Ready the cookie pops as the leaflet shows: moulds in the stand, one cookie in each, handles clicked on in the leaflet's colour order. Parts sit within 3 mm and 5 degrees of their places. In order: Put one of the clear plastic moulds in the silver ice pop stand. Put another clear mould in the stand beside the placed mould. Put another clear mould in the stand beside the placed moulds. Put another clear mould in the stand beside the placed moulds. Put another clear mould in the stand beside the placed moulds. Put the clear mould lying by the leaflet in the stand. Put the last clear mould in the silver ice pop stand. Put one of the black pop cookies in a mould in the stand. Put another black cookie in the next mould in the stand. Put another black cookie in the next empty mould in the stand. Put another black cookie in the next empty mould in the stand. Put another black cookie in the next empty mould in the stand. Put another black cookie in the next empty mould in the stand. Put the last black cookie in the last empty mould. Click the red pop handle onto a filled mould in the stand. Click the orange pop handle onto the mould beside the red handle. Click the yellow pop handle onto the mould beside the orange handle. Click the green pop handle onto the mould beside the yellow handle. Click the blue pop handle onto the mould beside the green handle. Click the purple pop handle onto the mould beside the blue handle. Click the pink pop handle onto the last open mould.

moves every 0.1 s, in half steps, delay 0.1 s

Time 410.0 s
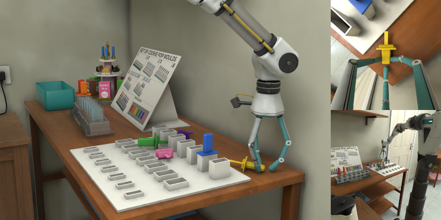C514 R564601495500600500573500568029t500480699i519512700m483510699e493475469

R480442503501502506500
R473430507504500513500i499498499
R465426510508500521500
R455424512509500529500
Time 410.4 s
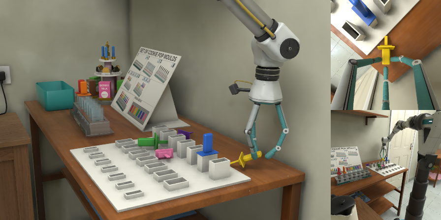C514 R561591496496600501573502568029t500480699i519511699m483510699e494466467

R447428513512500533500t500501500
R444434516512500533500
R442440516509500531500
R449452513508500525500
